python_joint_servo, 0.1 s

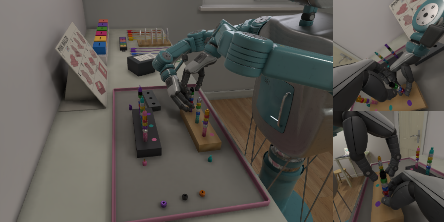R joints 78 44 -77 94 127 -62 -13, 437 -78 64, -65 35 -67, 48 88 -1, 6, tips 15 37 124, 23 56 125, 6 59 125. L joints 114 -6 -92 102 71 -106 125, 437 -74 138, 0 0 -100, -94 -34 1, 22, tips 15 -28 124, 24 -66 126, 7 -66 125. Torso joints 203. Base. Camera 686 693 547, -17 -83 -54, -98 18 3
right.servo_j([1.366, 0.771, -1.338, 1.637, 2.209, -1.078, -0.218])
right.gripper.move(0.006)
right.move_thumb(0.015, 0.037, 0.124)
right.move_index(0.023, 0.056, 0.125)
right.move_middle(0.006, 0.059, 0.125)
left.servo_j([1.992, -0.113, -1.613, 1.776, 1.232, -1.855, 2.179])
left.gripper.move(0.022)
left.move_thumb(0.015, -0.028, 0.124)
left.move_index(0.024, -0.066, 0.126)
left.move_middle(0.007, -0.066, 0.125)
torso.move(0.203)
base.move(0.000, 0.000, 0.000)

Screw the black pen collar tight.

right.servo_j([1.364, 0.770, -1.339, 1.636, 2.209, -1.077, -0.220])
right.gripper.move(0.000)
right.move_thumb(0.014, 0.051, 0.119)
right.move_index(0.022, 0.052, 0.123)
right.move_middle(0.005, 0.052, 0.122)
left.servo_j([2.023, -0.250, -1.656, 1.531, 1.433, -1.977, 2.503])
left.gripper.move(0.012)
left.move_thumb(0.015, -0.033, 0.124)
left.move_index(0.024, -0.060, 0.126)
left.move_middle(0.007, -0.060, 0.125)
